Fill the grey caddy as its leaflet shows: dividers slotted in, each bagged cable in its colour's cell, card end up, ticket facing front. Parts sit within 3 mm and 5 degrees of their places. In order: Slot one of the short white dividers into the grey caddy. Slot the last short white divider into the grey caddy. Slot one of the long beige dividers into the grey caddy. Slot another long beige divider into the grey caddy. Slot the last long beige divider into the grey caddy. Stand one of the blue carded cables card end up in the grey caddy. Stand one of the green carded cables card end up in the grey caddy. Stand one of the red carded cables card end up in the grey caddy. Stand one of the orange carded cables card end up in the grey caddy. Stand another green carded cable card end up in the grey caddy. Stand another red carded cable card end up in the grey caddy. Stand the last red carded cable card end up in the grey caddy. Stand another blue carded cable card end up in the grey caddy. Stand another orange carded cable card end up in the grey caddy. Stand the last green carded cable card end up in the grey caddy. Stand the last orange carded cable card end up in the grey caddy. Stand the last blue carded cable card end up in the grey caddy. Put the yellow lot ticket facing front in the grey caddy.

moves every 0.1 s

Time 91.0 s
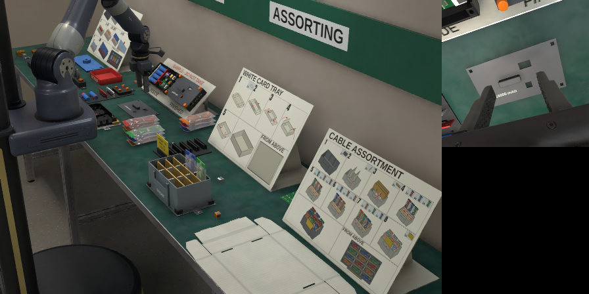C525 R422724859504600505550503413059e394599809

R481506549508499486500
R482506550508499486500
R482507549509499486500
R482507549509499486500
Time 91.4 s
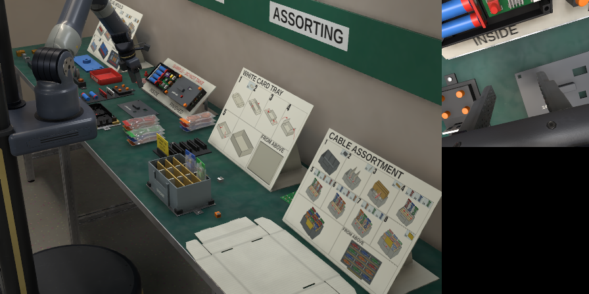C525 R414727881524596517551502414059e384606819

R482506549509499486500
R483506549508499486500
R484507549508499485500
R484508551509499485500
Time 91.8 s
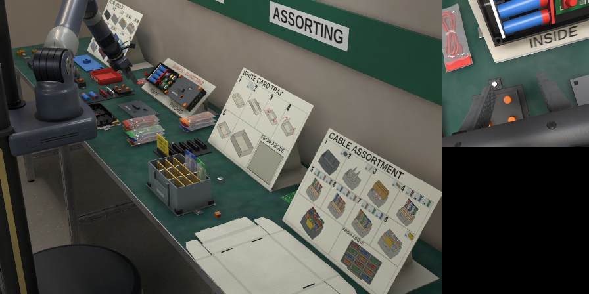C525 R407729900541587527553501415059e373618829

R485507550509499485500
R487507547508499486500
R490507541508499487500
R497506527506499490500
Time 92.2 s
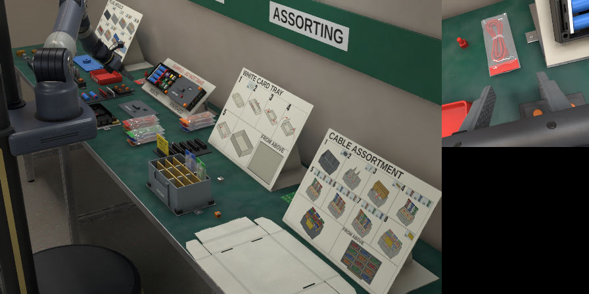C525 R400734924559571538554500416059e364636838

R502505514504500494500
R505502505
hold
hold
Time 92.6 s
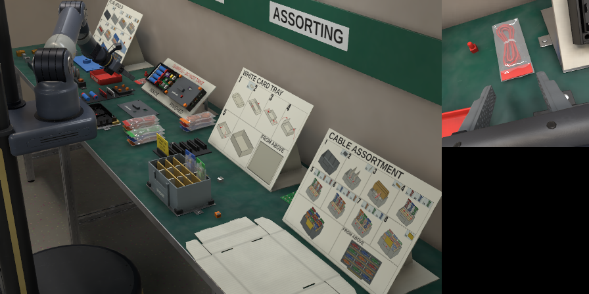C525 R401735928563567540554500416059e363642839

hold
R500500499
hold
R503502501500500500508
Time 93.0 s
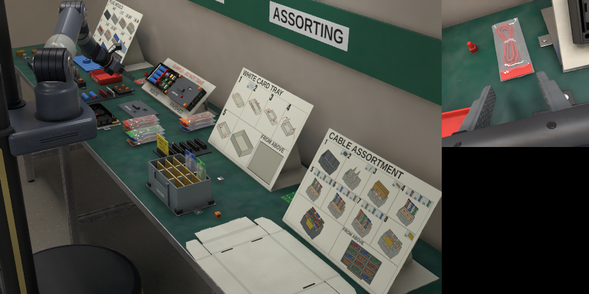C525 R401735928563567540554500416059e363642839

R508507504
R512512507
R513513508
R512512507
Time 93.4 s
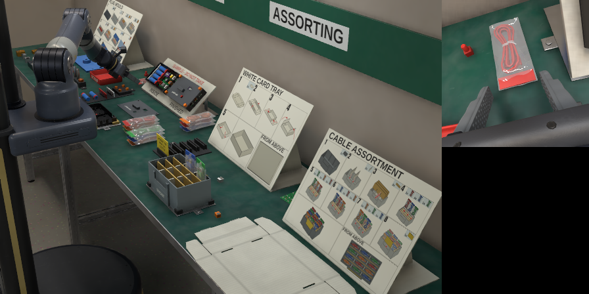C525 R406741932563567540554500416067e366649840

R510510506
R507507504
hold
R501499499
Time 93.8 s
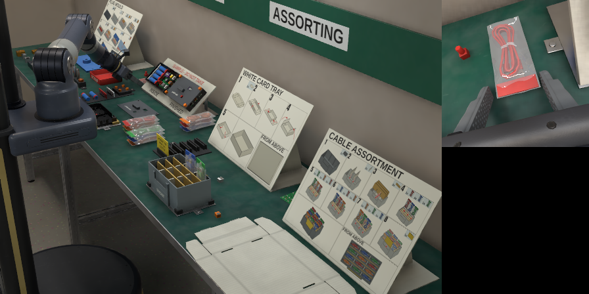C525 R409744933563567540554500416067e368654841

hold
R500499499
hold
hold
R500499498
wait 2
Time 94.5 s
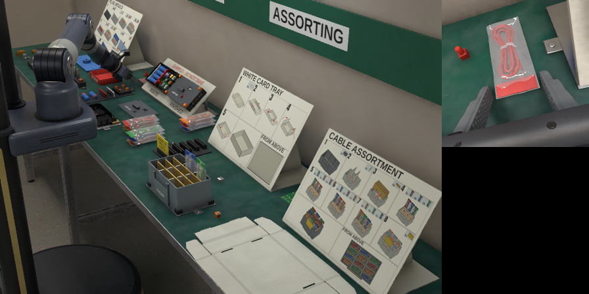C525 R409744933563567540554500416067e368654841

hold
R500499499500499500487
hold
hold
hold
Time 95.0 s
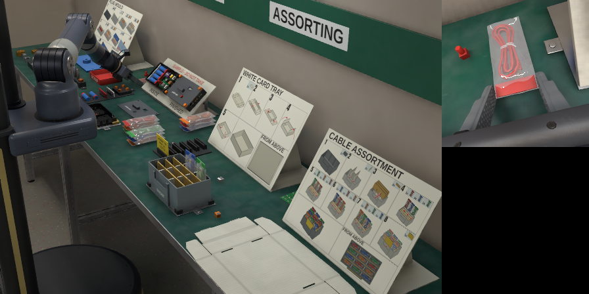C525 R409744933562567541555500416056e368654841

hold
R500499498500500500497
hold
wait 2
R499486499
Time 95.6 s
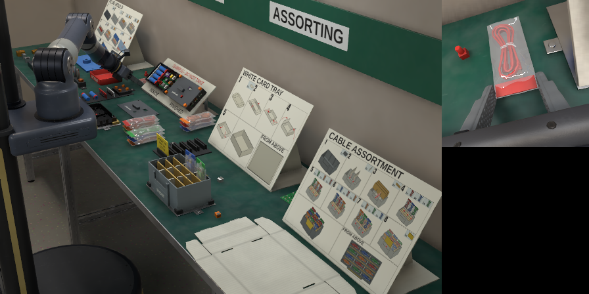C525 R409744933562567541555500416056e368654841

R499471498
R498458493499500501500
R498452486
R498449479499499501500
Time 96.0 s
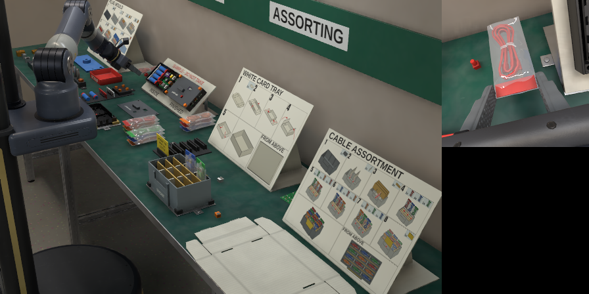C525 R408728930562568540555500416056e368638838

R498453472498498501500
R499458465498498502500
R500462460498498502500
R502467455497498502500
